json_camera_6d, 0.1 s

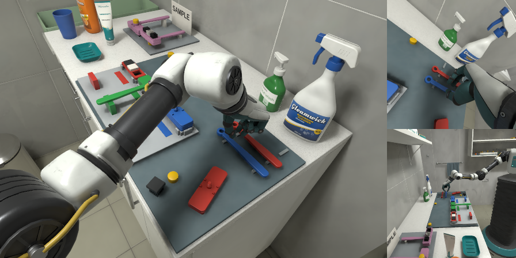R 102 8 568, -5 70 71, 83 -37 42, 12, tips 16 36 122, 23 62 124, 6 63 123, -10 40 65, -22 39 59. Base. Camera 485, 4 -70 -71
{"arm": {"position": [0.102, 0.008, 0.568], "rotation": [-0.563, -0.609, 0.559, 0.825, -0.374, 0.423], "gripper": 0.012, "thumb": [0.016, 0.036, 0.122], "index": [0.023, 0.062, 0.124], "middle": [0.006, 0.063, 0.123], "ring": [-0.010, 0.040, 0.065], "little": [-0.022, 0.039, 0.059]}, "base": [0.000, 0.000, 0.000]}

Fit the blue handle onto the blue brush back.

{"arm": {"position": [0.117, 0.025, 0.571], "rotation": [-0.563, -0.609, 0.560, 0.826, -0.376, 0.421], "gripper": 0.005, "thumb": [0.016, 0.035, 0.122], "index": [0.023, 0.062, 0.124], "middle": [0.006, 0.063, 0.124], "ring": [-0.010, 0.040, 0.065], "little": [-0.021, 0.039, 0.058]}, "base": [0.000, 0.000, 0.000]}
